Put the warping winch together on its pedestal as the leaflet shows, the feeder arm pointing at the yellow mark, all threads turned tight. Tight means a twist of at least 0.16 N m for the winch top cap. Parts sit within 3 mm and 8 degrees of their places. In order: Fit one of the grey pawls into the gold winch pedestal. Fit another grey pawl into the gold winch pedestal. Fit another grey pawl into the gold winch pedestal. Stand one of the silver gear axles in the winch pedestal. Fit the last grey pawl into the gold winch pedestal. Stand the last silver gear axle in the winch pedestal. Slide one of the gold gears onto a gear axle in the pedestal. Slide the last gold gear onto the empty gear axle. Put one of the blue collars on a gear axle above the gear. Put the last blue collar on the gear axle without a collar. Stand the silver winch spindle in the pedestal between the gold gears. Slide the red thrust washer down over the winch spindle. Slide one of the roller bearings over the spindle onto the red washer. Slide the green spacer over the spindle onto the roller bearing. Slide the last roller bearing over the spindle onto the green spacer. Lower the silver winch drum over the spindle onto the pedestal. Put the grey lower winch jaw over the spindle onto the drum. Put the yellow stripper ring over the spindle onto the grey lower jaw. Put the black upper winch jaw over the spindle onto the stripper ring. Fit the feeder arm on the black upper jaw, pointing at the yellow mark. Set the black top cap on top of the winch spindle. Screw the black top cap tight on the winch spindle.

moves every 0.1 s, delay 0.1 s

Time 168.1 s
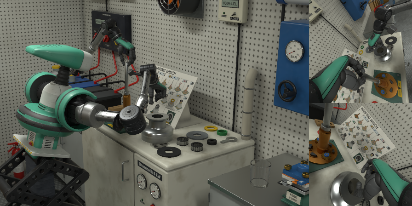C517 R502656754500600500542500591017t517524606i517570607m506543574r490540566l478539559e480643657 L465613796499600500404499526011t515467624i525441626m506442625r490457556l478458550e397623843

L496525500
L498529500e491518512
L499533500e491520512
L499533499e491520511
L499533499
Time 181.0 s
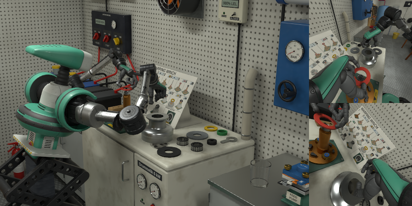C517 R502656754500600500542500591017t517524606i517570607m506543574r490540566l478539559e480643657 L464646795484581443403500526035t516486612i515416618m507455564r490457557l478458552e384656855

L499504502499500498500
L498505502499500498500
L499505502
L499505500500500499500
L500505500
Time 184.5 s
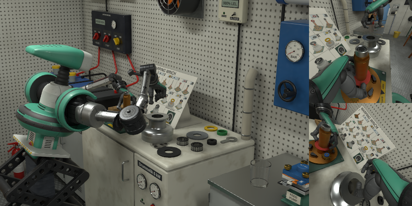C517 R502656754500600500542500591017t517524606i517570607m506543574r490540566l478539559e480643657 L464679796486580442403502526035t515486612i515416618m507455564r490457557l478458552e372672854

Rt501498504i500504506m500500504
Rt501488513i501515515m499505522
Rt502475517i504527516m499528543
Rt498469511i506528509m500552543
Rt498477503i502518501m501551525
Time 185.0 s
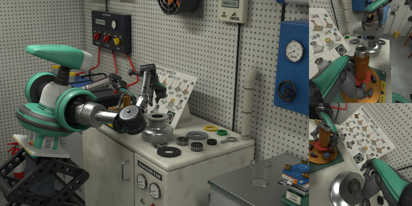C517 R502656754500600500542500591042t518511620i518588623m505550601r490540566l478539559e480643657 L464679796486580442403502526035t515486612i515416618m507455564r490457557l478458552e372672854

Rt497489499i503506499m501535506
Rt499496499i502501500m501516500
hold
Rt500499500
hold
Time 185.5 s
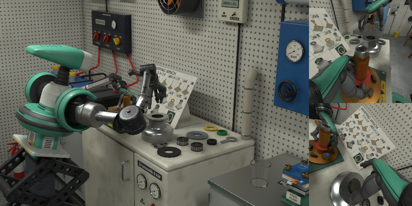C517 R502656754500600500542500591096t515488623i523604625m506606625r490540566l478539559e480643657 L464679796486580442403502526035t515486612i515416618m507455564r490457557l478458552e372672854

hold
hold
L500498502t500498500i500504500
L500496503t500499500i500501500e500495502
L500496503t500500501i500499501
R501500499500500501500t500502501i501497501m500497500 L499496504t500501502i500498502
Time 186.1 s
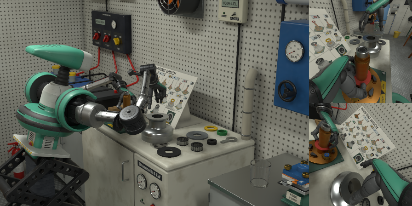C517 R502656754500600500542500591096t515488623i523604625m506606625r490540566l478539559e480643657 L464678797486580442403502526035t515486612i515416618m507455564r490457557l478458552e372671855

R511501497502500505500t500508502i501492501m500492500 L495490513t500503505i500497505m500500501r500500501l500500501
R522505493505500510500t500512501i500489500m500488500 L489482525t500504506i500499502m500501505r500500503
R535516484507500515500t500512501m500489500 L479476531501499499500t500505506m500501507r500500504l501503503
R542529475508500518500t500508500i500496498m500495500 L468474530t500504503i500500499m500501507r500502506l500501503
R546538468508500518500i500500499m500497500 L457473526500500500500t500503501l500501502
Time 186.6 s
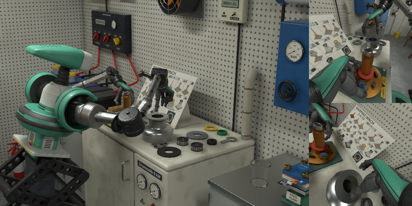C517 R511660751485599506541501591076t515502627i523592626m506593625r490540566l478539559e479645655 L458671807488581443403503525041t515491620i515414621m507457570r490458561l479460554e368668857

R545541466508501516500t500494499i500498500m500497500 L451474523499501501500m500500503r500502503l500500502
R543542466506501513500t500501501i500496501m500495500r500501498l500500498 L455479521t500501500r500500502e459485503
R541542467505500511500t500501500i500499500m500499500r500500501l501500500 L464486518l500500502e466486501
R534537472504500508500t500507500i500498500m500499500r500500499l501500499 L479493512r500500501
R525531477502500506500t500508500i500498500m500498500r500500497l501500497 Ll500500502
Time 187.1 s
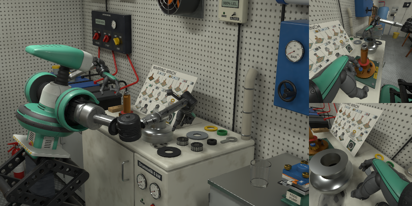C517 R532680734461590518542500591071t515503625i524589626m506589625r490540565l479539559e477650653 L438660818488581442403503525044t515493620i515413621m507457574r490460565l478460557e348662859

R514517487501500503500r500500497l501500497 L499499500500501501500
Rt500496499i500503500m500503500r500500502l500500502 Ll501500501
Rr500500502
Rr500500502 Ll501501501
Rr500500501 L500500500
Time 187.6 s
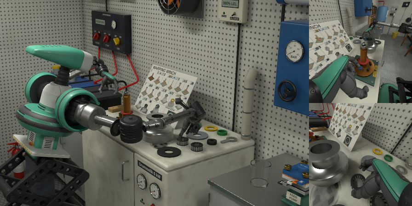C517 R537686730457588520542500591072t515503625i524590626m506591625r490540565l479539559e478652655 L437660818486580442403502526044t515493620i515413621m507457574r490460566l479460559e346661859

R500500500
hold
L500500500
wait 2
R500507499 L500500500
R500515499
R500519499
R501517500
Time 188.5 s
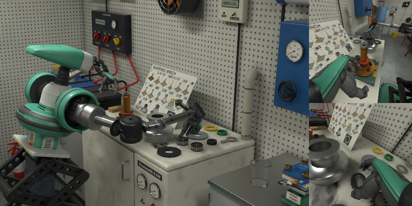C517 R537689730458588519542500591073t515503624i524591626m506591625r490540566l479539560e478653655 L437660818486580442403502526044t515493620i515413621m507457574r490460566l479461560e346661859

R500510500
hold
R500500500
Rt500503500i500498500m500497500
Rt500505500i500496500m500495500 L500500500
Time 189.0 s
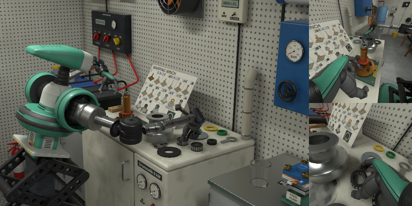C517 R537694730457588520542500591073t515503624i524591626m506591625r490540566l479539560e478654655 L437660818486580442403502526044t515493620i515413621m507457574r490460566l479461560e346661859

Rt500505500m500495500
Rt500505500i500496500m500495500
Rt500504500i500496500m500495500
Rt500504500i500496500m500495500
Rt500504500i500496500m500495500
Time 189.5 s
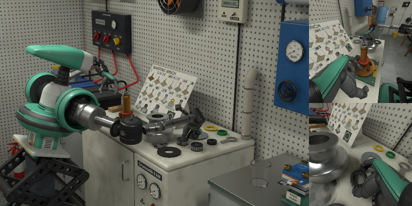C517 R537694730458588519542500591059t515510624i523584626m506583625r490540566l479539560e478654655 L438661818486580442403502526044t515493620i515413621m507457574r490460566l479461560e346661859

Rt500504500i500496500m500495500
Rt500499500i500495500m500499500
Ri500495500
Rt500503500i500499500m500498500
Rt500512499i500498499m500495499r500500499l500500499
Rt501518498i500495499m500492498r500500497l500500497
Rt501519498i499493499m500491498l501500497
Rt501519498i499491499m500490498r500500497
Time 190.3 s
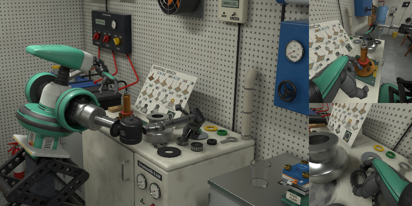C517 R537694730458588519542500591052t515513624i524580625m506580625r490540564l479539558e478654655 L438661818486580442403502526044t515493620i515413621m507457574r490460566l479461560e346661859

Rm500489498r500500497l501501498
Rl500500498
Rr500500497l500500498
Rl500500498
Rr500501497l500501498
R500494501
R500483503e501493501
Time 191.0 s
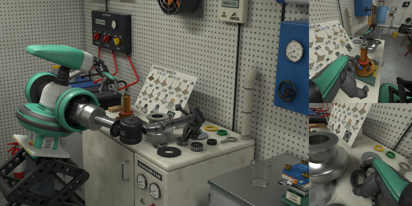C517 R537694730458588519542500591051t516513625i524579625m506579625r491540558l479540553e478654655 L438661818486580442403502526044t515493620i515413621m507457574r490460566l479461560e346661859

R500470511r499501499l500501498
R499459521
R496454531
R492451537r500501499
R486452541499500500500
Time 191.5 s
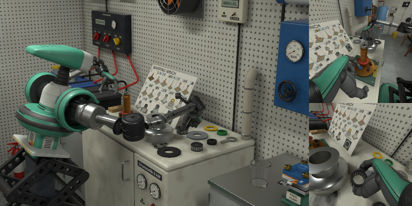C517 R537679737457588520542500591051t516513625i524579625m506579626r490542557l478541551e481651659 L438661818486580442403502526044t515493620i515413621m507457574r490460566l479461560e346661859

R481454543
R475458544
R469463544e507488517
R463468542
R458472540500501499500
